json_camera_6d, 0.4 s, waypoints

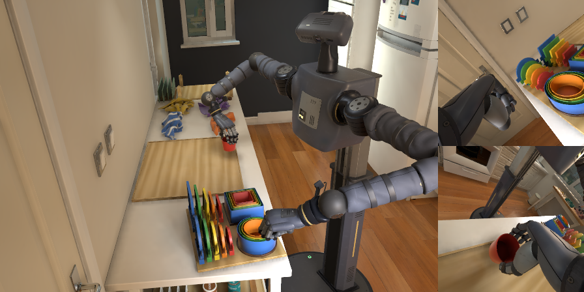R 47 -35 1837, 6 89 45, 74 26 -62, 65, tips 15 8 124, 21 88 125, 4 87 126, -13 83 122, -28 84 110. L 144 263 1066, -26 79 55, 95 31 1, 0, tips 21 -44 80, 17 -47 124, 6 -43 75, -10 -40 66, -22 -38 60. Base. Camera 894, -5 -89 -45
{"right": {"position": [0.047, -0.035, 1.837], "rotation": [0.668, -0.364, 0.649, 0.742, 0.262, -0.617], "gripper": 0.065, "thumb": [0.015, 0.008, 0.124], "index": [0.021, 0.088, 0.125], "middle": [0.004, 0.087, 0.126], "ring": [-0.013, 0.083, 0.122], "little": [-0.028, 0.084, 0.110]}, "left": {"position": [0.144, 0.263, 1.066], "rotation": [0.165, -0.530, 0.832, 0.952, 0.307, 0.007], "gripper": 0.000, "thumb": [0.021, -0.044, 0.080], "index": [0.017, -0.047, 0.124], "middle": [0.006, -0.043, 0.075], "ring": [-0.010, -0.040, 0.066], "little": [-0.022, -0.038, 0.060]}, "base": [0.000, 0.000, 0.000]}

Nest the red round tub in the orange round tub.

{"right": {"position": [0.048, -0.067, 1.777], "rotation": [0.674, -0.361, 0.644, 0.736, 0.266, -0.622], "gripper": 0.050, "thumb": [0.015, 0.020, 0.124], "index": [0.020, 0.080, 0.126], "middle": [0.004, 0.084, 0.125], "ring": [-0.013, 0.083, 0.122], "little": [-0.028, 0.085, 0.109]}, "left": {"position": [0.145, 0.263, 1.066], "rotation": [0.165, -0.530, 0.832, 0.952, 0.307, 0.007], "gripper": 0.000, "thumb": [0.021, -0.044, 0.080], "index": [0.017, -0.048, 0.125], "middle": [0.006, -0.043, 0.075], "ring": [-0.010, -0.040, 0.066], "little": [-0.022, -0.038, 0.060]}, "base": [0.000, 0.000, 0.000]}
